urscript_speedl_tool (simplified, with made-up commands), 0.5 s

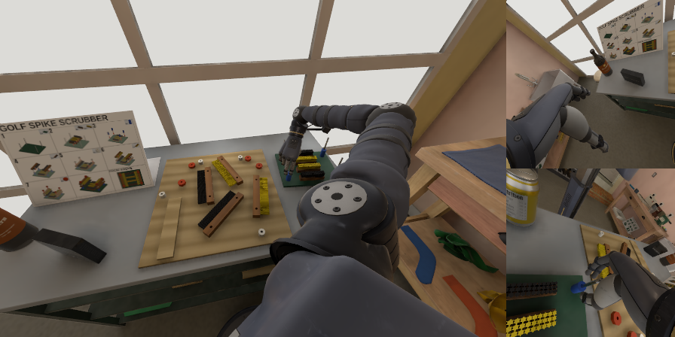R 160 516 525, 0 100 0, -43 0 -90, 36, tips 14 20 125, 24 70 125, 6 72 125, -10 42 58, -22 41 53. L -463 141 -108, 0 100 0, 79 0 -61, 96, tips 15 12 123, 21 -106 124, 4 -106 125, -13 -107 122, -28 -104 102. Base. Head -52 44. Camera 603, 0 70 71, 100 0 0

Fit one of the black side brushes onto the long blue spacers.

right: speedl(in_tool([-0.171, 0.104, -0.038, 0.01, -0.14, 0.48]), a=5)
right: rq_move(63)
right: set_thumb([0.001, -0.018, 0.000])
right: set_index([0.000, 0.022, 0.000])
right: set_middle([0.000, 0.021, 0.000])
right: set_ring([0.000, -0.002, 0.010])
right: set_little([0.001, -0.002, 0.008])
left: speedl(in_tool([0.000, 0.000, 0.000, 0.00, 0.00, 0.00]), a=5)
left: rq_move(0)
left: set_thumb([0.000, 0.000, 0.000])
left: set_index([0.000, 0.000, 0.000])
left: set_middle([0.000, 0.000, 0.000])
left: set_ring([0.000, 0.000, 0.000])
left: set_little([0.000, 0.000, 0.000])
set_base([0.000, 0.000, 0.000])
set_head([0.00, 0.00])
